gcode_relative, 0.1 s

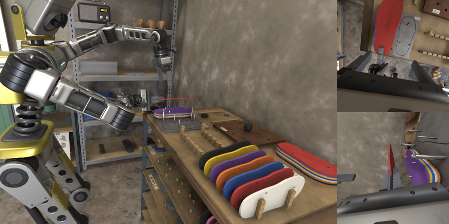R 550 114 131, 99 15 -2, 2 -28 -96, 3. L 550 69 241, 21 1 -98, 7 -100 0, 110. Base. Camera 249 -863 439, 31 88 -35, 95 -31 7

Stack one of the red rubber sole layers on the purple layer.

T1 G91 G1 X-1.0 Y6.5 Z-9.5 A3.4 B0.4 C0.1 S0.1
